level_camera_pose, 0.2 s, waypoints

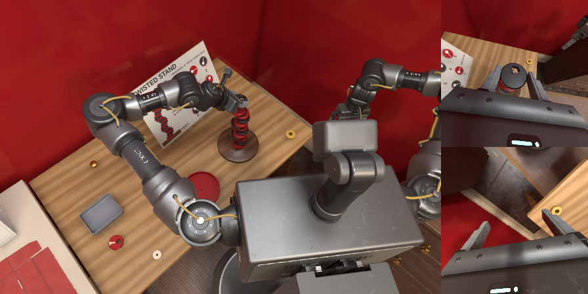R 488 1023 710, 0 100 0, -99 0 -11, 110. L 63 874 724, 55 67 50, 67 0 -74, 54. Base. Camera 1210, -1 86 51, 100 1 0
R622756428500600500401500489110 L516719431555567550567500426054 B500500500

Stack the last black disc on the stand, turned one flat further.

L516723431555567550567500425045
